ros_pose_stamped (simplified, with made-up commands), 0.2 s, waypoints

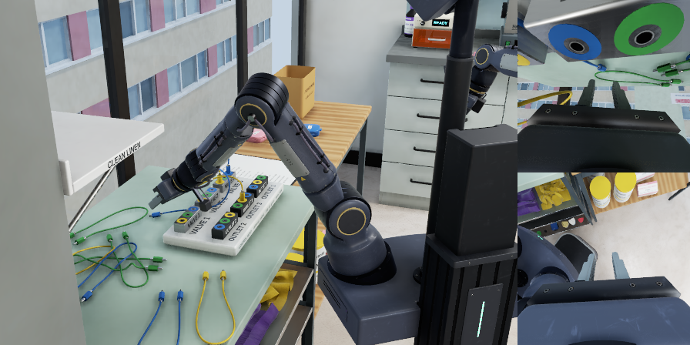R 331 -238 212, 26 26 -93, 71 -71 0, 30. L 397 595 57, 57 46 -67, -62 79 1, 32. Base. Camera -1102 713 788, 89 -24 -40, -26 -97 -1
right_pose: {position: {x: 0.3314, y: -0.2377, z: 0.2119}, orientation: {x: -0.907, y: -0.375, z: -0.175, w: 0.073}}
right_gripper: {position: 0.0303}
left_pose: {position: {x: 0.3966, y: 0.5947, z: 0.0571}, orientation: {x: -0.297, y: 0.866, z: 0.138, w: 0.379}}
left_gripper: {position: 0.0318}
base: {forward: 0.0000, left: 0.0000, turn_left: 0.000}

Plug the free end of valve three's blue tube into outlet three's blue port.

right_pose: {position: {x: 0.3317, y: -0.2380, z: 0.2118}, orientation: {x: -0.907, y: -0.375, z: -0.176, w: 0.073}}
left_pose: {position: {x: 0.4011, y: 0.5940, z: 0.0572}, orientation: {x: -0.337, y: 0.845, z: 0.160, w: 0.383}}
base: {forward: 0.0001, left: 0.0000, turn_left: 0.000}
